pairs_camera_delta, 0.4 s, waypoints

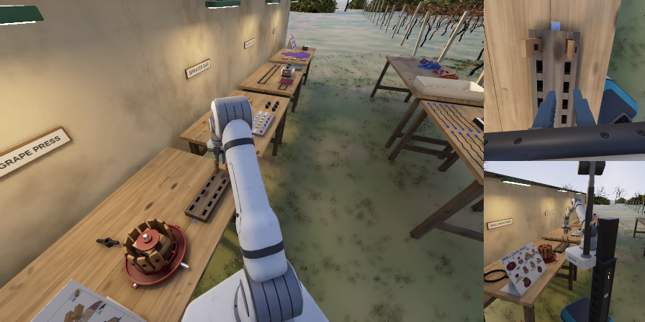R -112 0 968, 0 75 66, 97 16 -18, 24. Base. Camera 844, 0 -75 -67

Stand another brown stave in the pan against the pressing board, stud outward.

position x=+28 y=-15 z=+54 rotation rx=+0.7 ry=+5.4 rz=+4.9 | base forward=+0 left=+0 turn_left=+0.0
